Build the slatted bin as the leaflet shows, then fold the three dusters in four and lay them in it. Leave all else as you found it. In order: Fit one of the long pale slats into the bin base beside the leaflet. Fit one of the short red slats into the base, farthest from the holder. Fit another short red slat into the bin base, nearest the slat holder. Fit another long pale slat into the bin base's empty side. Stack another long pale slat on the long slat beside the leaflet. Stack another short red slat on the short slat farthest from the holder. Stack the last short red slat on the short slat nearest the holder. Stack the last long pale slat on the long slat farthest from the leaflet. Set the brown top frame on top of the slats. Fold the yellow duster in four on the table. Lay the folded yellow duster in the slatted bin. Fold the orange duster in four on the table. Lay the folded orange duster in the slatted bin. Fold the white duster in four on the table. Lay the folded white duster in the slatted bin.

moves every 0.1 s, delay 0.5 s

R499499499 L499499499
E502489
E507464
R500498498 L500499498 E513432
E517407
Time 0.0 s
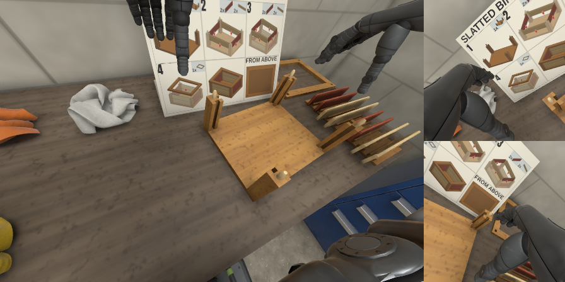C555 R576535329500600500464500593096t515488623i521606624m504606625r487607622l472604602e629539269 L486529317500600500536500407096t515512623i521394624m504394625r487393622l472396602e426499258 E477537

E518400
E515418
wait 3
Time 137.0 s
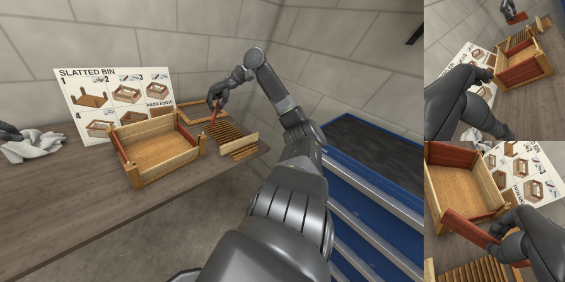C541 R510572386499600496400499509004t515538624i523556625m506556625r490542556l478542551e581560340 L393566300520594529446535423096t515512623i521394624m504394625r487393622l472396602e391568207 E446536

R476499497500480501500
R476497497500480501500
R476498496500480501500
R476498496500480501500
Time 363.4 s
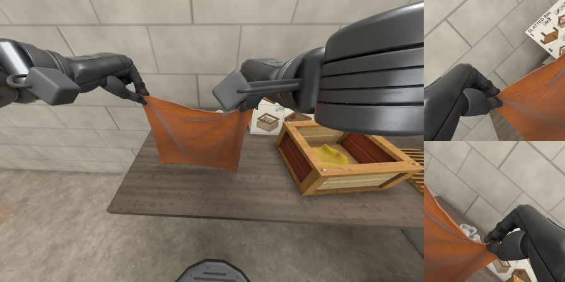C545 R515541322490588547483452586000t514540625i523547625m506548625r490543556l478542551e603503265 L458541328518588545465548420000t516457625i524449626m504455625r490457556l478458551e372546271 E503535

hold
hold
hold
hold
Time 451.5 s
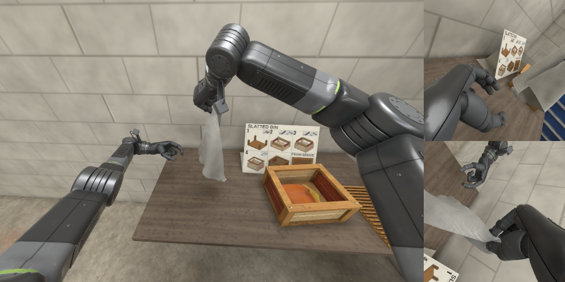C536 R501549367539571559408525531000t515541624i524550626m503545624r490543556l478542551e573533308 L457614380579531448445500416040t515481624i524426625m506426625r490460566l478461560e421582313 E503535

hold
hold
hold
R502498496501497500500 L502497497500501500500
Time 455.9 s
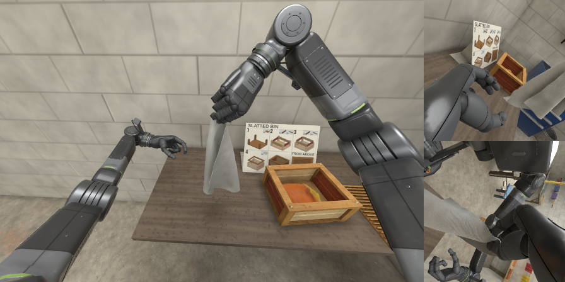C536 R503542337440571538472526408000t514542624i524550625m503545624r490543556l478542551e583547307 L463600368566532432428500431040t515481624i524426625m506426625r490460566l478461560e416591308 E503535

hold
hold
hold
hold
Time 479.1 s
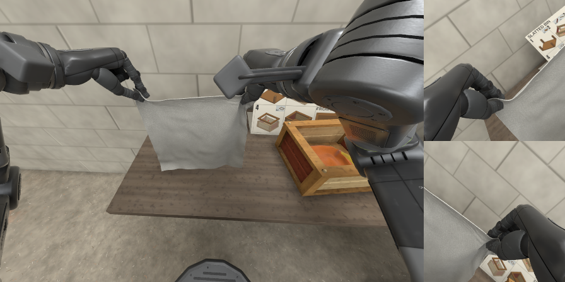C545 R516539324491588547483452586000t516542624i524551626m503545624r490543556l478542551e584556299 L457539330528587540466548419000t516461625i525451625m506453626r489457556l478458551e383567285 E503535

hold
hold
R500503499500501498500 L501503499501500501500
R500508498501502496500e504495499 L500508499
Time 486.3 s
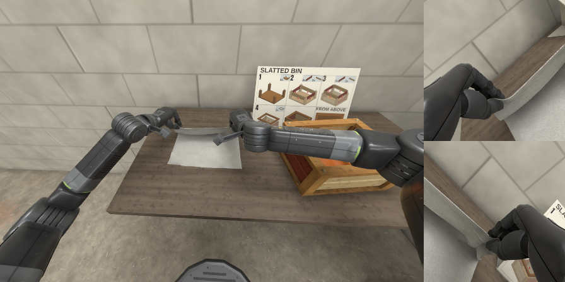C545 R521596366504587550481452586000t516542624i524551626m503545624r490543556l478542551e598555292 L461596371523588543467548419000t516461625i525451625m506453625r489457556l478458551e393598278 E503535

R500505487501500500500e501504499 L500505487501500500500
R500502493 L500502493
hold
hold
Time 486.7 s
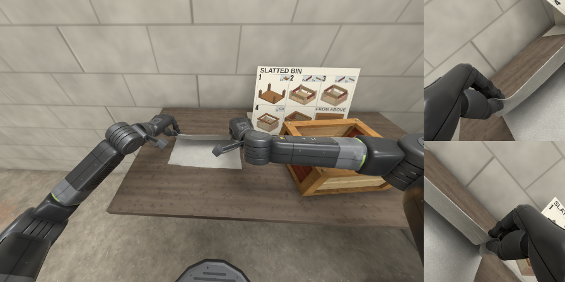C545 R520598358504586550481451585000t516542624i524551626m503545624r490543556l478542551e599557291 L460599363523587544468549419000t516461625i525451625m506453625r489457556l478458551e389599272 E503535

hold
hold
hold
hold
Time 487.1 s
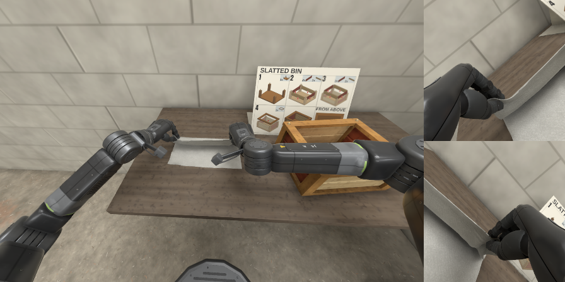C545 R520600355504586551481451585000t516542624i524551626m503545624r490543556l478542551e599558291 L460600360523587544468550419000t516461625i525451625m506453625r489457556l478458551e387600269 E503535

hold
R500500497501500500500 L500500497501500500500
R500502494503500500500 L500502494502500500500
R499505490504500499500 L500505490504500500500
R500507488504500499500 L499506488505500500500
R499508487505500500500 L499507486505500500500
R500508487505500500500 L499507486505500500500
R500507487505500500500 L500507487505500500500
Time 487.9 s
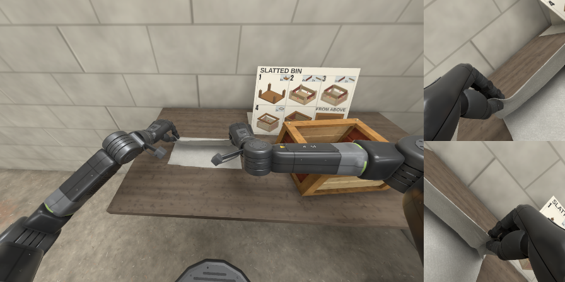C545 R520601354505585552481450584000t516542624i524551626m503545624r490543556l478542551e599558291 L460601359523586545468550420000t516461625i525451625m506453625r489457556l478458551e387601268 E503535

R500507487506500499500 L500507487505500500500
R499508487506500499500 L499507487506500500500
R499508487506500500500e497509500 L499507487506500500500
R499506489505500500500 L499506489505500500500
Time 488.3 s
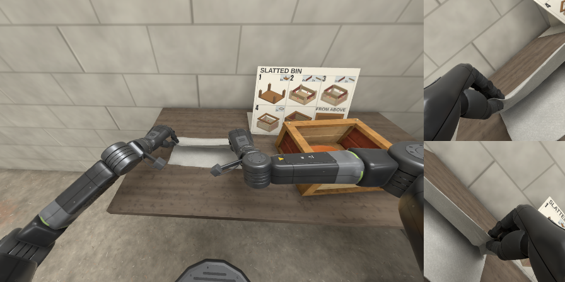C545 R519604350505582557481444581000t516542624i524551626m503545624r490543556l478542551e599563290 L459604354523583551468556423000t516461625i525451625m506453625r489457556l478458551e385604261 E503535

R500504491 L500504492503500500500
R500502495501500500500
L501500498
hold
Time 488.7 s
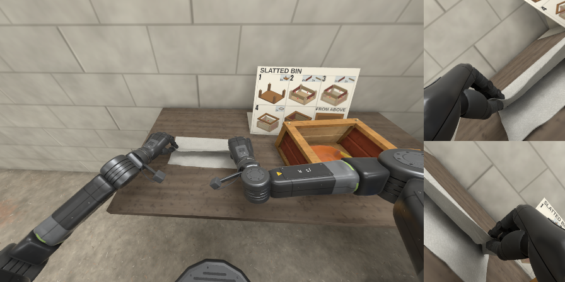C545 R519607345506577564480438576000t516542624i524551626m503545624r490543556l478542551e599567290 L459607350523579557468561428000t516461625i525451625m506453625r489457556l478458551e385607254 E503535

hold
R501499499
R501499498 L500499498
R501500496501500500500 L500500496501500500500
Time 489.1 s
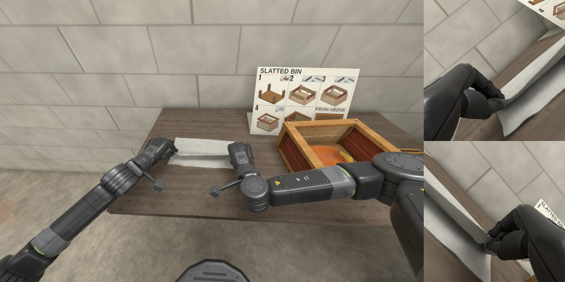C545 R519608343506575566480436574000t516542624i524551626m503545624r490543556l478542551e598569290 L459608348523577559468563430000t516461625i525451625m506453625r489457556l478458551e385609251 E503535

R501502494 L500501494
R500503491501500500500 L499502491501501499500
R500503490501500500500 L499503490
R499503489501500500500 L499504489501500500500
R500503490501500500500 L499503491501500500500
R500502492501500500500 L500502492501500500500
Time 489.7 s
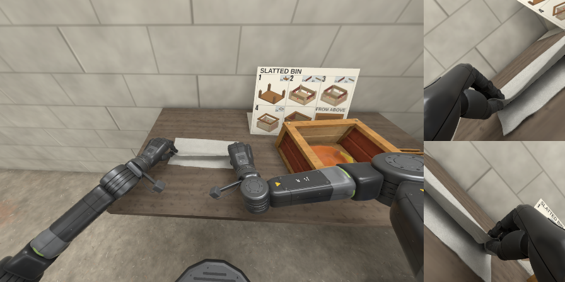C545 R519609342506575566480436574000t516542624i524551626m503545624r490543556l478542551e598569290 L459608347523577559468564430000t516461625i525451625m506453625r489457556l478458551e385609250 E503535

R501501495 L500500495
hold
L500499499
hold
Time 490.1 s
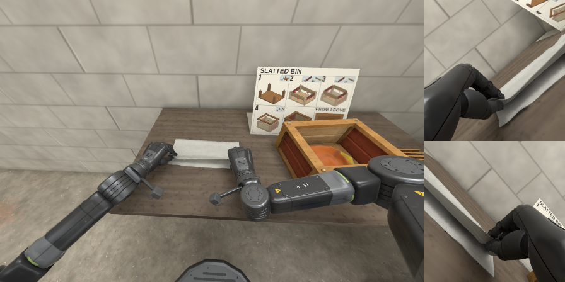C545 R518610339506574567480435573000t516542624i524551626m503545624r490543556l478542551e598572290 L458610343524576560468565431000t516461625i525451625m506453625r489457556l478458551e384610245 E503535

hold
R500498498t501517493i497490496m502494496r500500501l500500501 L500498498t501479491i496509496m500507495
R500497497t500504497i499500499m503504499r500499502 L500497497t500492496i499499499m500497498r500500502l501501503
R500496496t499490500i500511500m502516501r500498505l500499504 L500496496t499507498i500488500m500485500r500502506l501503505
Rt499485500i500514499m502519501r500498508l501498505 L501496496t498512499i500485500m500483500r501502508l500502504
R500497498t498483501i499514499m502519501 Lt498514501i500485500m500483501
R501498498t499491501i499507500m501509501r500499505 Lt499508501i499492500m500493500r500501504l500500502
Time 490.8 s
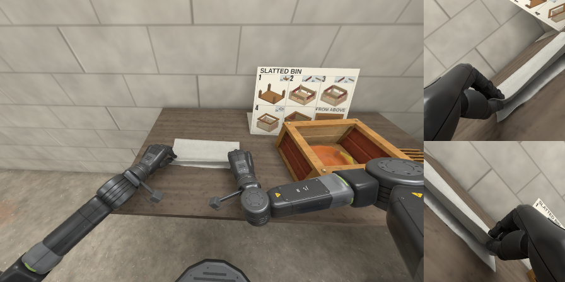C545 R518611338506574567480435573000t516542624i524551626m503545624r490543556l478542551e598572290 L458611342524576561468565431000t516461625i525451625m506453625r489457556l478458551e384610244 E503535

R501498495t500498500r500500502l500500502e500497501 L499498497i500498500r500500502
R503498492i500499500m500499500 L498498495
R504497488t500501500r500500501l500500502 L497497492i500501500l501500502
R505496485 L496497491
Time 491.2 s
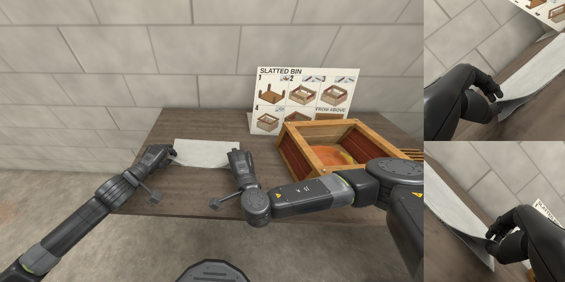C545 R518610337506574567480435573009t516535624i524560626m505558625r490541561l478541555e598572290 L458610342524576561468565431010t515465623i524441625m507440625r490459562l478461555e383609243 E503535

R505496483 L496497490
R505494483499499500500t500497500i500503500m500503500l501499501 L495497489l500500501
R504486487495496501500t500492500i500508500m500508500e512486495 L495497489
R503476493491493501500e518472493 L495496490
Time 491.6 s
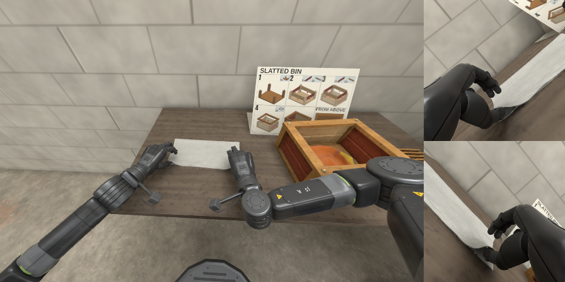C545 R519609335506573568480435573024t515527624i524567625m506567625r490541566l478540558e599572289 L457610340524576560468565431025t514473624i524433626m507433625r490460566l478461557e382609242 E503535

R500468499488490502500e523462490 L495495491
R498467502487488502500t500499500i500501500m500501500 L494493491
R496471505487486501500t500495500i500505500m500505500 L494488493e488486497
R493476508488485499500t500492500i500508500m500508500 L492483495
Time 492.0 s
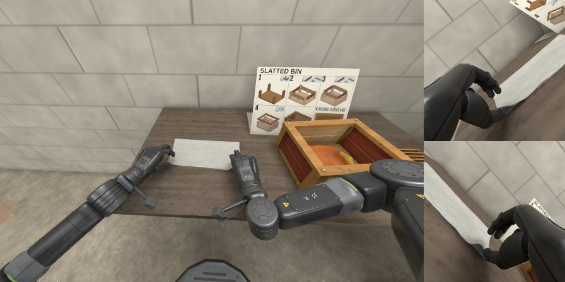C545 R521608329505574567479435573027t515526624i524568625m507568625r490540566l479539559e601571288 L455609337524576561468565431025t514473624i524434625m507433625r490459566l479461559e380607238 E503535

R489485511490485497500 L492479498
R486493512492484496500 L492478499
R484497513493483495500 L493477501
R484498514494483494500 L493479503499501501500t501503500i500497500m500497500
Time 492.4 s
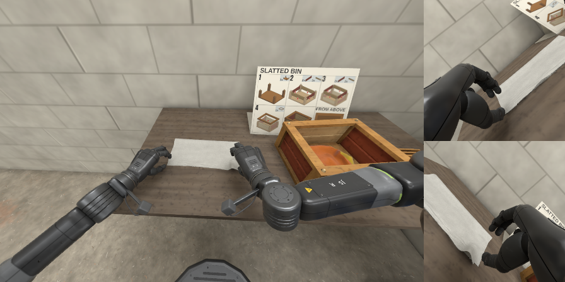C545 R520597328495584554470447579040t515519624i524574625m507574625r490540566l479539560e610556283 L453607333524576561468565431025t514473624i524434625m507433625r490459566l479461559e376603235 E503535

R484497514494483494500e489476507 L492481508497503502500t501508500i500492500m500493500
R484498514493483494500 L491483512495504503500
R484497514493483495500 L490485515493505504500
R484498513493483495500 L490486517492506504500
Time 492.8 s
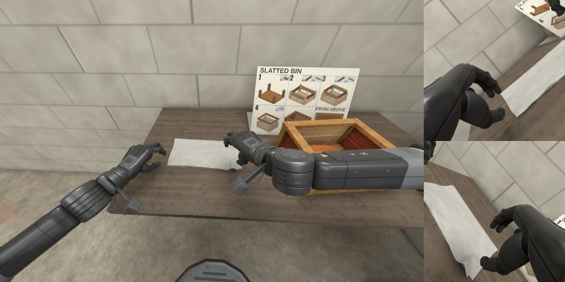C545 R515592332489591541451460577055t515512624i524582625m507582625r490540566l479539560e611548282 L450599332524576561468565431025t514473624i524434625m507433625r490459566l479461559e371595237 E503535

R484497513494483495500 L490487517492506504500
R484497514494483494500 L490487517492506504500
R484497514494483494500 L490487517492506504500
R484497514494483494500 L491486517492507504500
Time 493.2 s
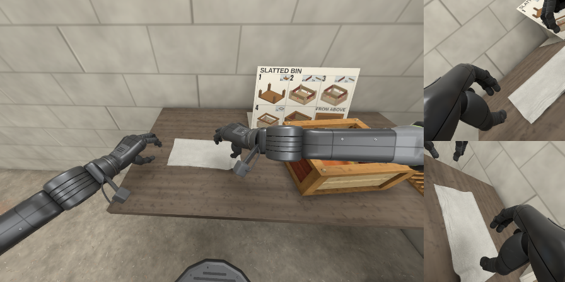C545 R508592337489595529431471566055t515512624i524582625m507582625r490540566l479539560e605538285 L447592336524579556464561429039t515480624i524427625m507427625r490459566l479461559e366581243 E503535

R484498513493483495500e473514519 L492486517492507504500
R483497513493482495500 L492486517492507505500
R483498512494482495500 L492487517492506505500
R483498511494483495500 L492487516492506504500
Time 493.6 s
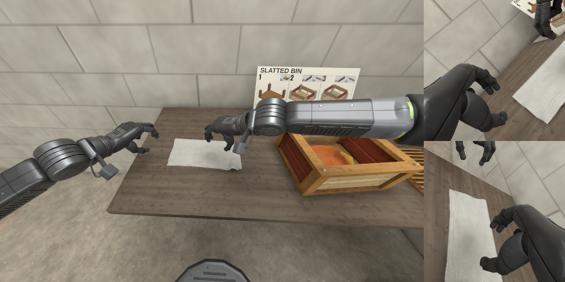C545 R502591343491598518415482550055t515512624i524582625m507582625r490540566l479539560e595531290 L442588343523586545454550427040t515481624i524426625m507426625r490459566l479461559e365573250 E503535

R487498509495486495500 L494489513494505503500
R490498507497490497500 L495492509495504503500
R495498503499494498500 L498495504
hold
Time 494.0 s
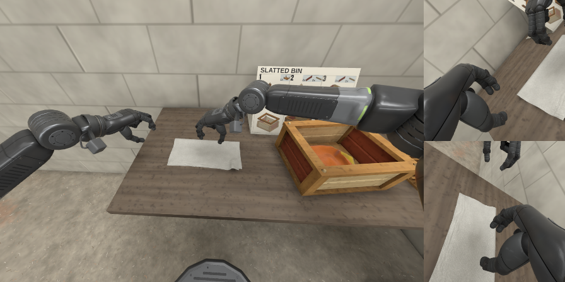C545 R495590348495600507405493530055t515512624i524582625m507582625r490540566l479539560e584538297 L438583349521592532445539426040t515481624i524426625m507426625r490459566l479461559e369575260 E503535

hold
hold
hold
R501505499
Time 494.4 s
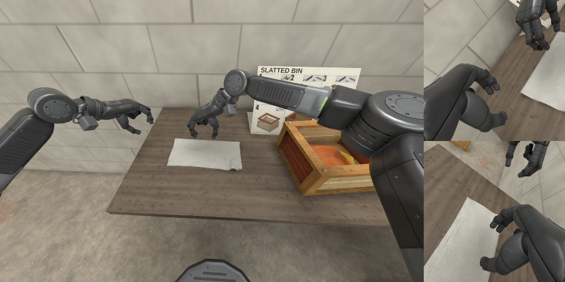C545 R490590352500600500401500513055t515512624i524582625m507582625r490540566l479539560e574541301 L436580354519595523438530427040t515481624i524426625m507426625r490459566l479461559e373574267 E503535

R501512498
R500521498499499501500
R500526498499498501500e498514502
R500529498500498500500
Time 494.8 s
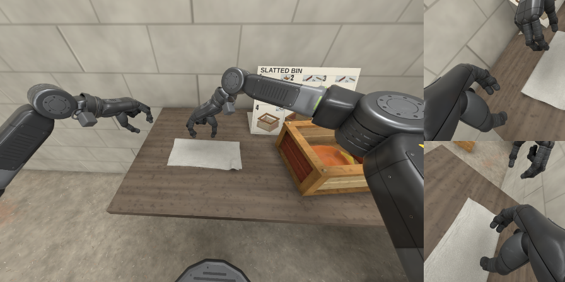C545 R490590352500600500401500512055t515512624i524582625m507582625r490540566l479539560e573541301 L436580354519595523438530427040t515481624i524426625m507426625r490459566l479461559e373575268 E503535

R500529498
R500525498500499500500
R500519498
R500514499
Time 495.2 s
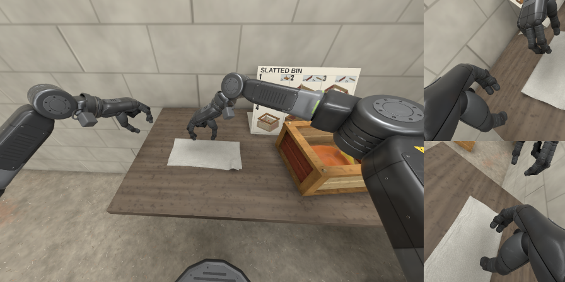C545 R490596352500600500401500512055t515512624i524582625m507582625r490540566l479539560e573545302 L436580354519595523438530427040t515481624i524426625m507426625r490459566l479461559e373575268 E503535

R501512499
R501509499
R501506499
R501502499
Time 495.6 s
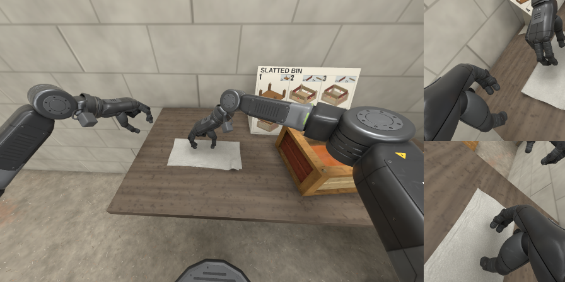C545 R490607351500600499400500510055t515512624i524582625m507582625r490540566l479539560e573551302 L436580354519595523438530427040t515481624i524426625m507426625r490459566l479461559e373575267 E503535

R501500499
hold
hold
R501499499
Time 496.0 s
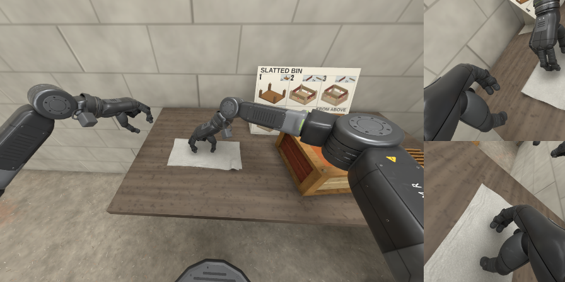C545 R489612351500600499400500510055t515512624i524582625m507582625r490540566l479539560e573554303 L436580354519595523438530427040t515481624i524426625m507426625r490459566l479461559e373575267 E503535

R501501499
R501502499
R501503499
R501502499
R501503499
R501503499
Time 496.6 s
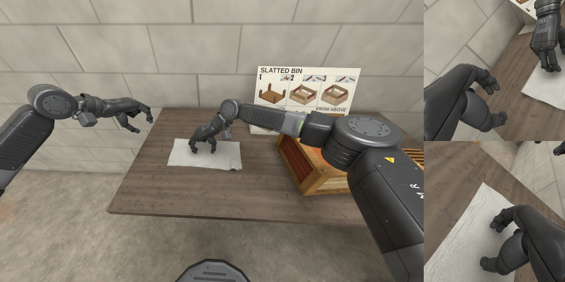C545 R489613351500600499400500510055t515512624i524582625m507582625r490540566l479539560e573554303 L436580354519595523438530427040t515481624i524426625m507426625r490459566l479461559e373575268 E503535

R501503499
Ri500501500
hold
Rm499501500
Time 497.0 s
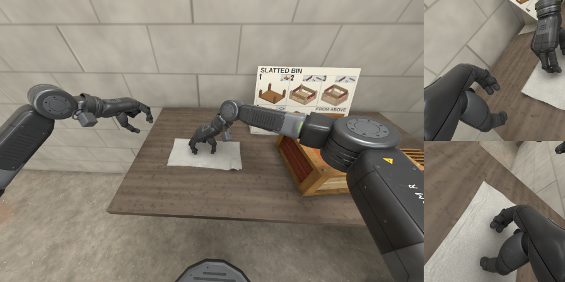C545 R489614351500600500400500510055t515512624i524582625m507582625r490540566l479539560e573555303 L436580354519595523438530427040t515481624i524426625m507426625r490459566l479461559e373575268 E503535

Rm499501501
hold
Rt500503500i500498500m500498501
Rt500505500i500495500m500495500
hold
Rt500505500i500495500m500495500
Rt500505500i500495500m500495500
Ri500495500m500495500
Rt500505500i500495500m500495500
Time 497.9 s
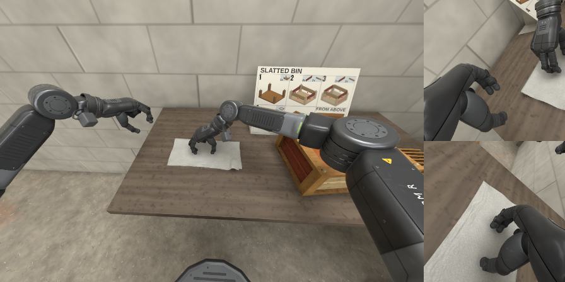C545 R489614351500600500400500510055t515511624i524582625m506581625r490540566l479539560e573555303 L436580354519595523438530427040t515481624i524426625m507426625r490459566l479461559e373575268 E503535

Rt500505500i500495500m500495500
R501502499t500505500i500495500m500496500
Rt500505500i500495500m500496500
Rt500506500i500495500m500496500
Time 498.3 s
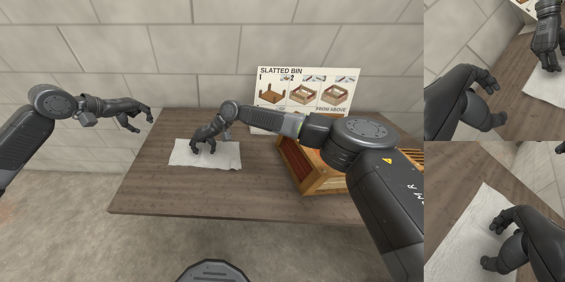C545 R489614352500600500400500510046t515514624i524575625m506575625r490540566l479539560e573555303 L436580354519595523438530427040t515481624i524426625m507426625r490459566l479461559e373575268 E503535

Rt500506500i500495500m500496500
R502503498t500506500i500495500m500496500
Rt500506500i500495500m500496500
Rt500507500i500494500m500496501
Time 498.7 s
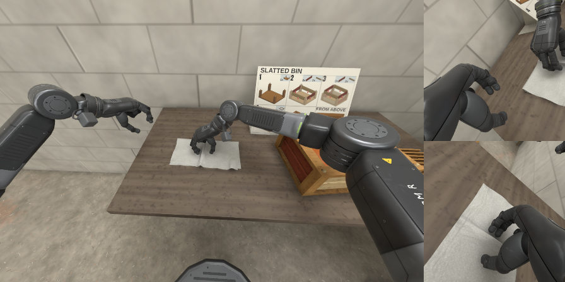C545 R489614352500600500400500510038t515517625i524570625m506570625r490540566l479539560e572555303 L436580354519595523438530427040t515481624i524426625m507426625r490459566l479461559e373575268 E503535

Rt500508500i500494500m500495501
Rt500508500i500494500m500495500
R501502498t500508499i500494499m500494499
Rt501509499i500494499m500494499
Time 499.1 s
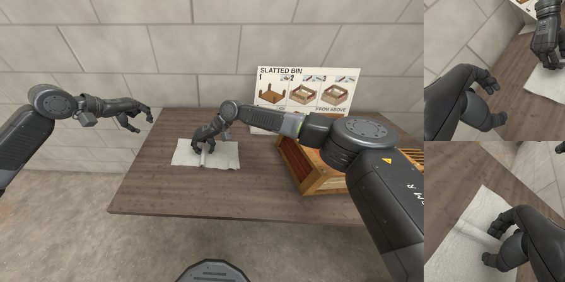C545 R489614352500600500400500510029t515521625i524565626m506565625r490540566l479539560e573555303 L436580354519595523438530427040t515481624i524426625m507426625r490459566l479461559e373575268 E503535

R501503499t501509499i500494500m500495500
Ri500495500m500495500
Rt500501499i500494499m500495500
R501502498i499493499m500494500
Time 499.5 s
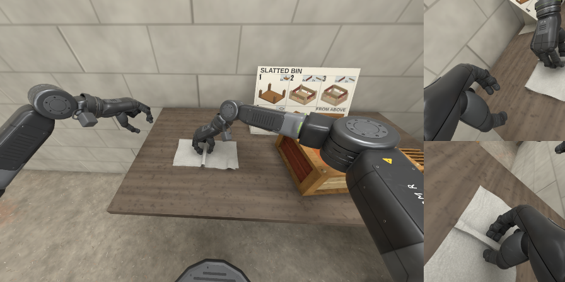C545 R489614352500600500400500510017t514526625i524558626m506559626r490540566l479539560e573555303 L436580354519595523438530427040t515481624i524426625m507426625r490459566l479461559e373575268 E503535

Rm500494500
R502503498t501508499i499498499m500498499
Rt502519495i498495497m499495496r500500497l500500498
Rt503528491i497491496m498491494l500500497
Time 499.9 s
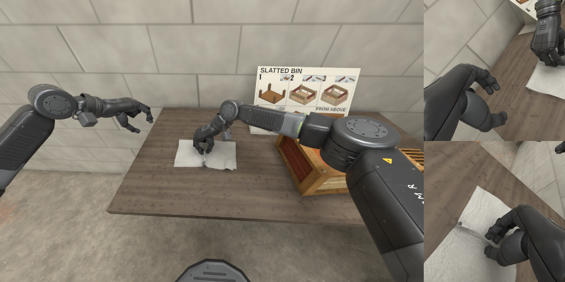C545 R489614352500600500400500510006t515532625i524553626m506553626r490540566l479539560e572555303 L436580354519595523438530427040t515481624i524426625m507426625r490459566l479461559e373575268 E503535

Rt504530489i496489495m498488493r500500497l501500497
Rr500500497l501501497
Rr500500497
Ri500488495r500500497l500500498
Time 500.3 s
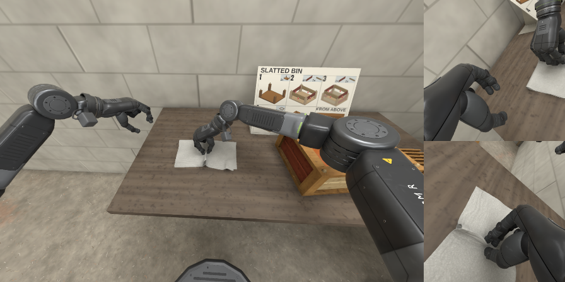C545 R489614351500600500400500510003t514530625i523548625m507549625r490540566l479539560e573555303 L436580354519595523438530427040t515481624i524426625m507426625r490459566l479461559e373575268 E503535

Rt504528489m497489494r500500497l500500498
Rl500500498
Rr500501497l500501498
Rm499489494l500501498
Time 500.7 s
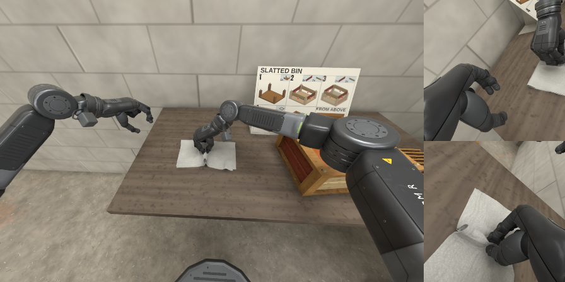C545 R489614351500600500400500510000t514534624i519548624m508548625r490540562l479540556e573555303 L436580354519595523438530427040t515481624i524426625m507426625r490459566l479461559e373575268 E503535

hold
Rr499501499l500501499
hold
R501498499r500501499
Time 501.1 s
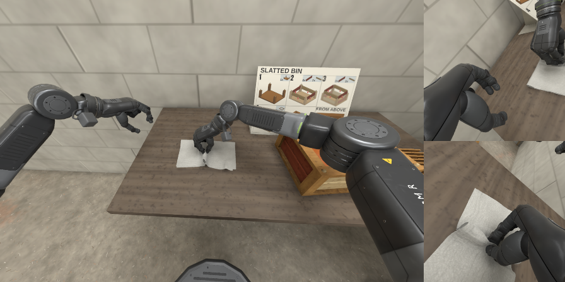C545 R489614351500600500400500510000t513535624i519548625m505548625r490540559l479540553e573555303 L436580354519595523438530427040t515481624i524426625m507426625r490459566l479461559e373575268 E503535

R501497499r500501499
R501493499
R502487499r500501499
R502482499
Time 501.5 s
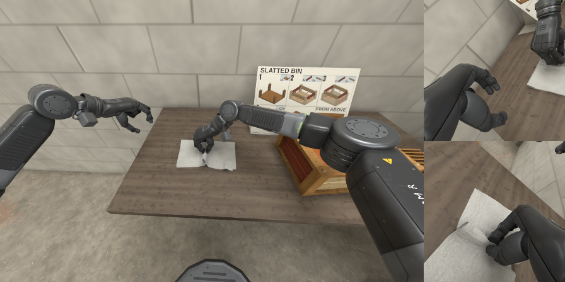C545 R489614351500600500400500510000t513535624i519548625m506548625r490541557l478541551e573555303 L436580354519595523438530427040t515481624i524426625m507426625r490459566l479461559e373575268 E503535

R502480498
R501481498500499500500
R501481499
R501481499
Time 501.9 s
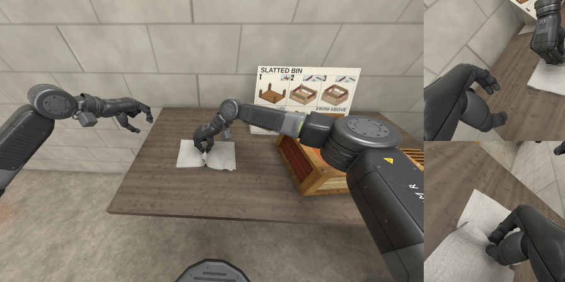C545 R490611351500600499400500510000t513535624i519548625m506548625r490542556l478541551e573554302 L436580354519595523438530427040t515481624i524426625m507426625r490459566l479461559e373575267 E503535

R501480499e499488499
R502481498
R502481498
R502482498
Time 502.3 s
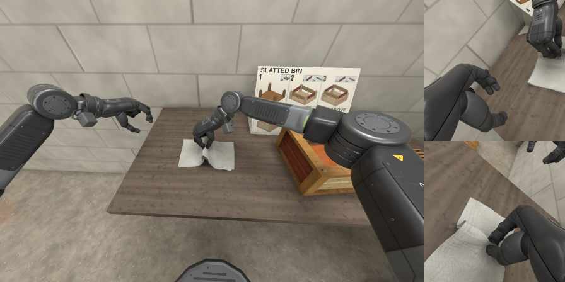C545 R490605351500600500400500509000t513535624i519548625m506548625r490543556l478541551e574551302 L436580354519595523438530427040t515481624i524426625m507426625r490459566l479461559e373574268 E503535

R501481499
R501481499
R502480499
R502481498
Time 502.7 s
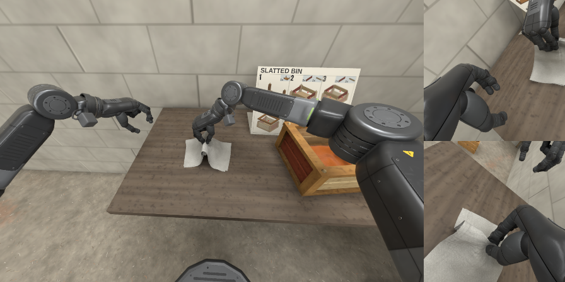C545 R490598351500600500400500509000t513535624i519548625m506548625r490543556l478541551e574547302 L436580354519595523438530427040t515481624i524426625m507426625r490459566l479461559e373575268 E503535

R502481498
R502481498e498489499
R502481499e498488498
R502481499
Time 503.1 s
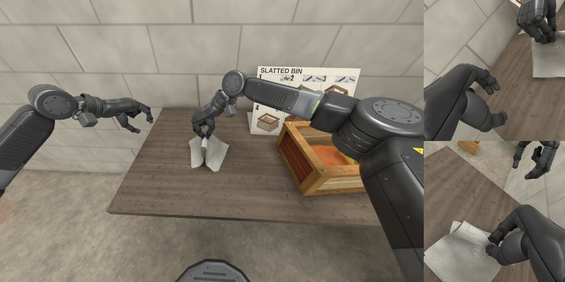C545 R490590351500600500400500509000t513535624i519548625m506548625r490543556l478541551e574543302 L436580354519595523438530427040t515481624i524426625m507426625r490459566l479461559e373575268 E503535

R502481498
R502481498
R502481498
R502481498
